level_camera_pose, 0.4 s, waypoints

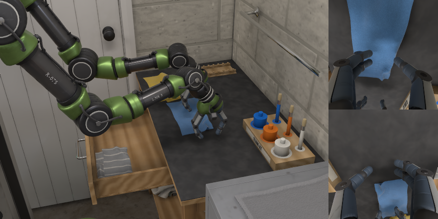R 123 797 1118, -1 100 0, -99 -1 -16, 48, tips 0 -33 146, 12 32 146, -12 32 146. L 92 796 1304, 0 100 0, 96 0 27, 48, tips 0 33 145, 12 -32 146, -12 -32 147. Base. Camera 1649, -2 53 85, 100 5 0
R531699530499600500401499484048t500500500i500500500m500500500 L523699576500600500596500527048t500500500i500500500m500500500 B500500500

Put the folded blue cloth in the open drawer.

Ri500500501m500500501 B516567500
